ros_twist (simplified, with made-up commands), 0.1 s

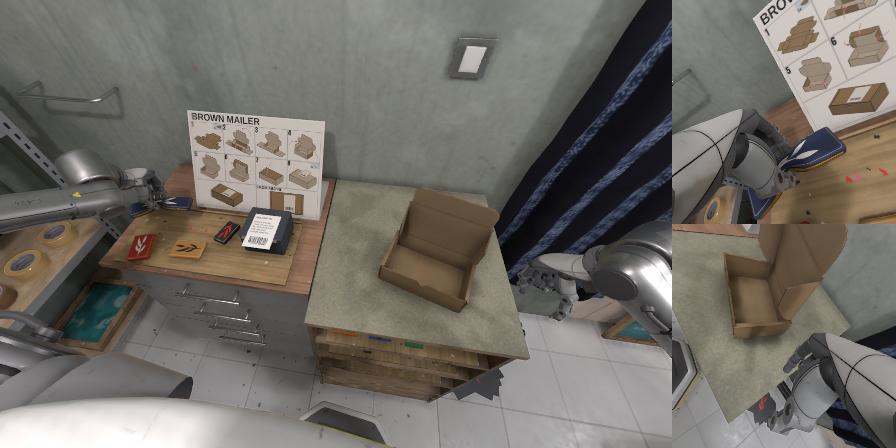R 487 -343 977, -30 -17 -94, 80 50 -34, 42, tips 12 11 134, 16 91 135, 7 47 80, -11 43 71. L 535 670 970, 1 1 -100, -93 -37 -1, 24, tips 16 -33 133, 25 -72 135, 6 -73 135, -11 -72 132. Base. Head 15 50. Camera 129 22 1541, 62 17 -77, 26 -97 0

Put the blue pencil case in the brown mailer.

right_twist: {linear: {x: 0.000, y: 0.000, z: 0.000}, angular: {x: 0.00, y: 0.00, z: 0.00}}
right_gripper: {position: 0.043}
right_thumb: {thumb_x: 0.000, thumb_y: 0.000, thumb_z: 0.000}
right_index: {index_x: 0.000, index_y: 0.000, index_z: 0.000}
right_middle: {middle_x: 0.000, middle_y: 0.000, middle_z: 0.000}
right_ring: {ring_x: 0.000, ring_y: 0.000, ring_z: 0.000}
left_twist: {linear: {x: -0.020, y: -0.211, z: 0.097}, angular: {x: 0.01, y: -0.01, z: -0.52}}
left_gripper: {position: 0.006}
left_thumb: {thumb_x: 0.000, thumb_y: 0.000, thumb_z: 0.000}
left_index: {index_x: 0.000, index_y: 0.000, index_z: 0.000}
left_middle: {middle_x: 0.000, middle_y: 0.010, middle_z: -0.001}
left_ring: {ring_x: 0.000, ring_y: 0.010, ring_z: 0.006}
cmd_vel: {linear: {x: 0.000, y: 0.000}, angular: {z: 0.00}}
head: {pan: 0.00, tilt: 0.00}
